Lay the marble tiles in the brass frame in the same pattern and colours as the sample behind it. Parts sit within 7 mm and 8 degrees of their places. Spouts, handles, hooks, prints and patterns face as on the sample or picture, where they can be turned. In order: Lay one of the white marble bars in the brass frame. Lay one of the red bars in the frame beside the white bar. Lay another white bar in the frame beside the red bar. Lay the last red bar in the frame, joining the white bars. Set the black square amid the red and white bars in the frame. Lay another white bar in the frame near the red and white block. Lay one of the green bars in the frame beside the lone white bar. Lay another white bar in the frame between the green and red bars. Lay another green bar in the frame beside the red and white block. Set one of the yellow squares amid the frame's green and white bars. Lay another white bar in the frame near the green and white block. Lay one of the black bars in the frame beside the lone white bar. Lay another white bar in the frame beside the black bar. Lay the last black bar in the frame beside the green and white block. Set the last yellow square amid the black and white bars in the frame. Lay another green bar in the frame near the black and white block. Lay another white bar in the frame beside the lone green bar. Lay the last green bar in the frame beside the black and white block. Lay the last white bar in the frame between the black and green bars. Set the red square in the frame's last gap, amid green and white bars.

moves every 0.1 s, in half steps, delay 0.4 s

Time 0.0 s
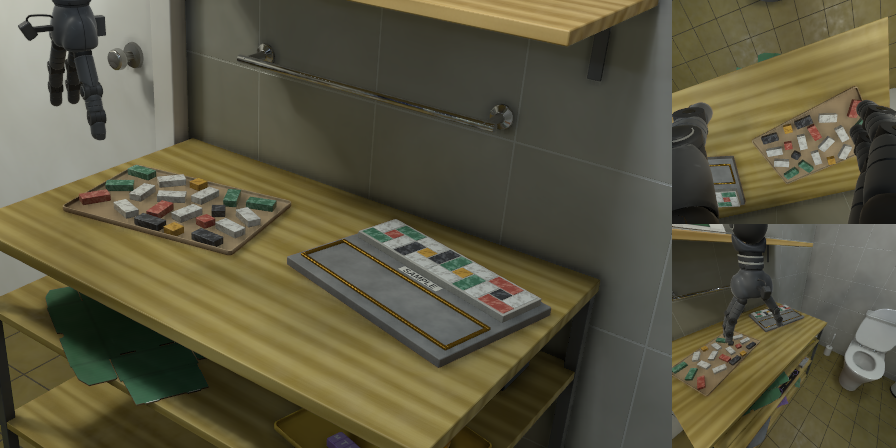C526 R399626605500600500448500585152t500408677i515590678m485590678e430507505

R496498500
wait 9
R498500500
R498510500e500516502
R496522500e500528502
R496532500e500540502
R498540502e502546502
R498550502e504554504
R496550500e504554504
R496544500e502548502
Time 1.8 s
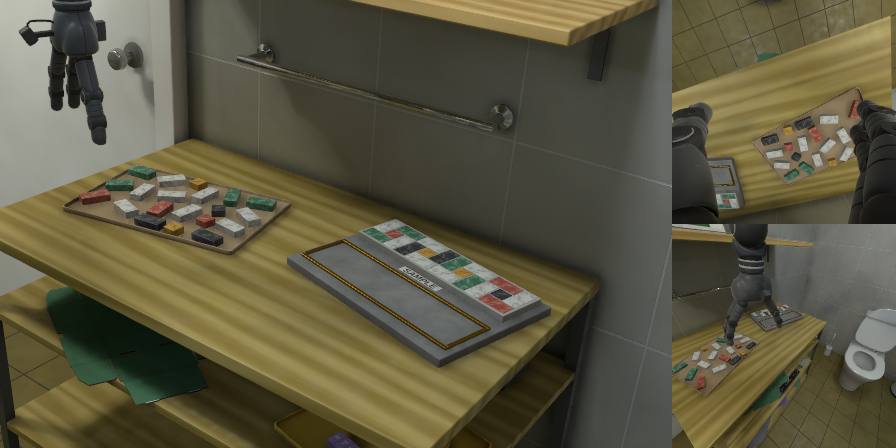C526 R399629605500600500448500585152t500408677i515590678m485590678e430510505

R496538500e500544502
R496538500e502546502
R498538500e502544502
R498536500e500542502
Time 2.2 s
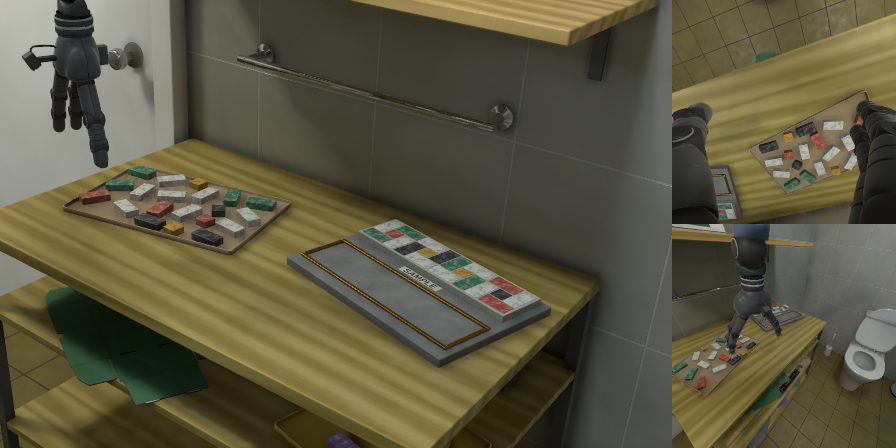C526 R399639605500600500448500585152t500408677i515590678m485590678e431520505

R498536500e500544502
R496540500e502546502
R496536502e502542502
R498532500e500540502
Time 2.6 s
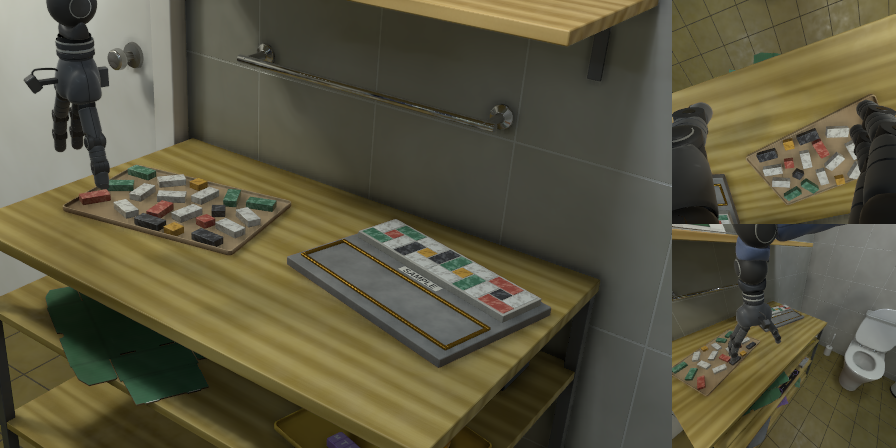C526 R399647605500600500448500585152t500408677i515590678m485590678e431529505

R498534500e500542500
R496540500e500546502
R496540500e500546502
R498540500e502546502
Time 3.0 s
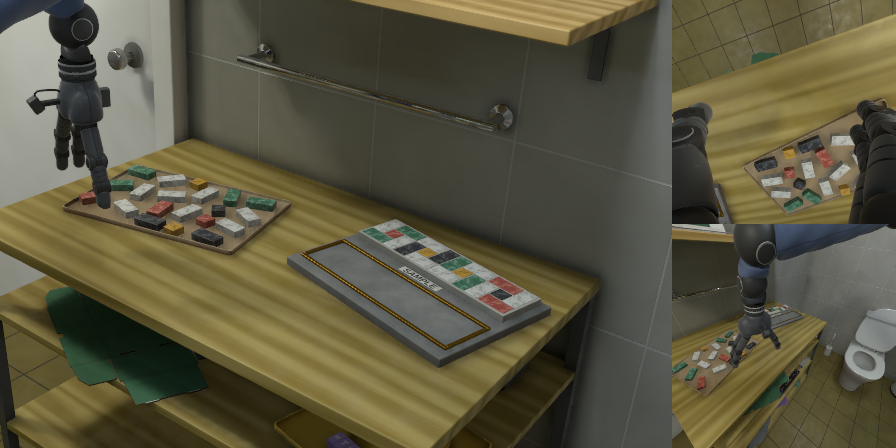C526 R399657605500600500448500585152t500408677i515590678m485590678e431538505

R498536500e502544502
R498532500e500540500
R498524500e498534498
R498510500e498522500
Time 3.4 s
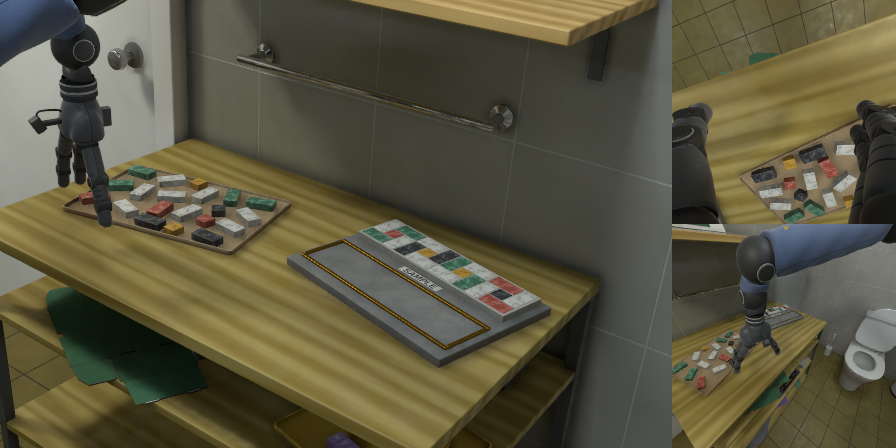C526 R399664605500600500448500585152t500408677i515590678m485590678e430546505

R496500502
hold
hold
R498500500
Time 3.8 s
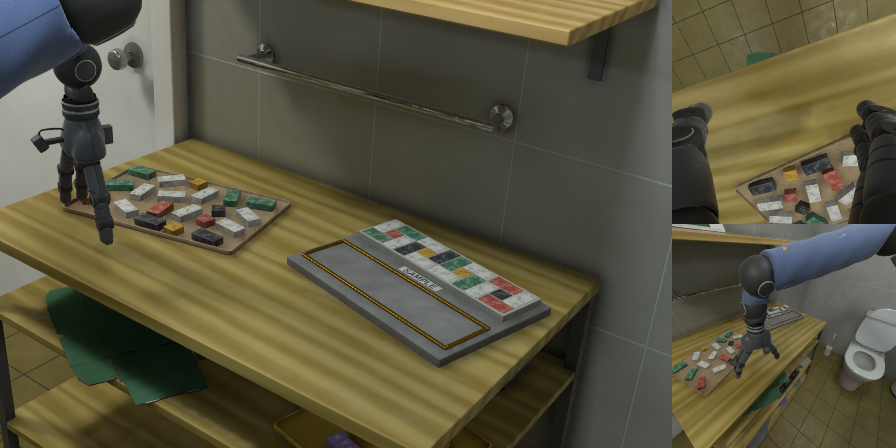C526 R399673605500600500448500585152t500408677i515590678m485590678e430554505

hold
B501500504
B504498517
B508497535
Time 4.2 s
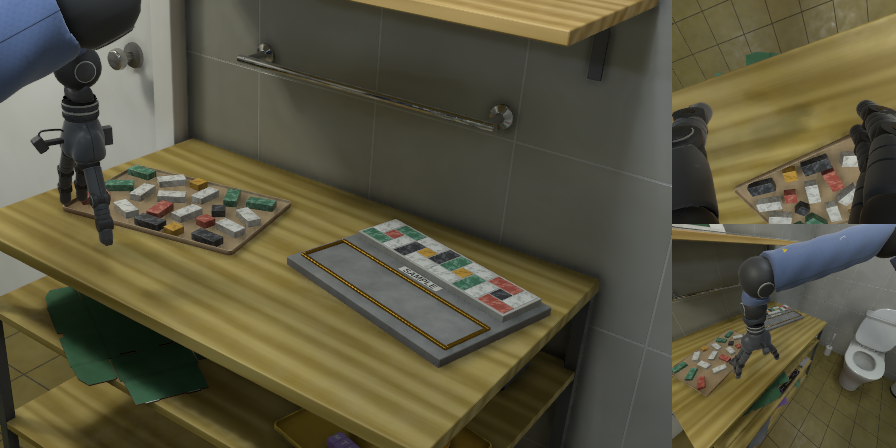C526 R399673605500600500448500585152t500408677i515590678m485590678e430555505

B511496550
B513495560
B514495564
B514495560
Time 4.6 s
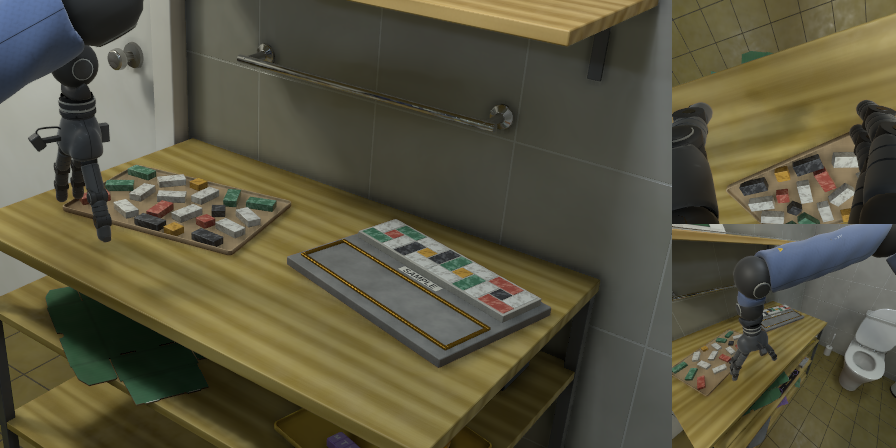C526 R396673610500600500445500583152t500408677i515590678m485590678e431555508

B512496550
B508497536
B504499518
hold
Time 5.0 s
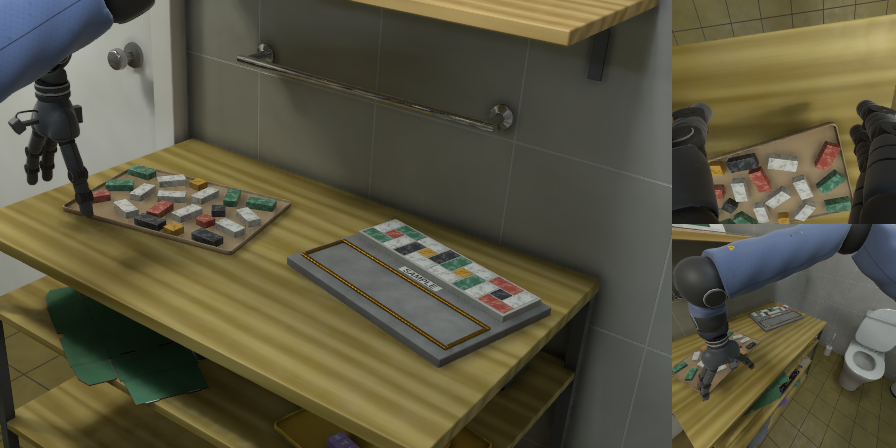C526 R378673632500600500431500572152t500408677i515590678m485590678e430555536

hold
hold
hold
R504504504500502500500t500507500i500494500m500494500
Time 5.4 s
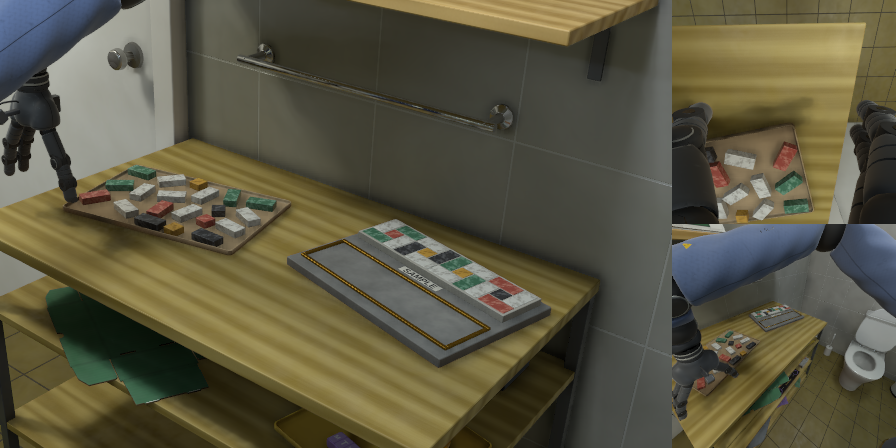C526 R368673641500600500425500566152t500408677i515590678m485590678e427555554

R513508507500506500500t500512500i500488500m500488500
R523516512500512500500t500511500i500489500m500489500
R534520517500516500500t500509499i500490499m500490499
R548514524500520500500t500507499i500489499m500489499
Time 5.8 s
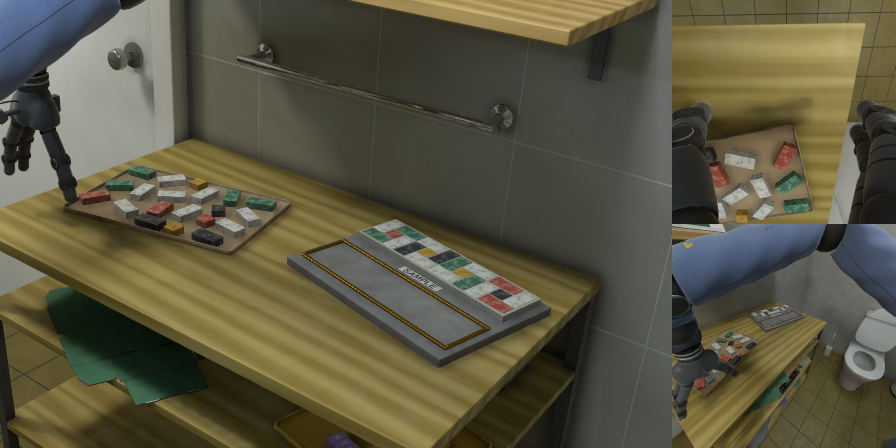C526 R368673641500600500425500566152t500408677i515590678m485590678e428555554

R558506527500522498500t500506500i500489500m500489500
R561500529500524498500t500506500i500488500m500488500e506510499
R561498529502524500500t500507500i500487500m500487500
R561496529502524500500t500508500i500488500m500488500e502504500
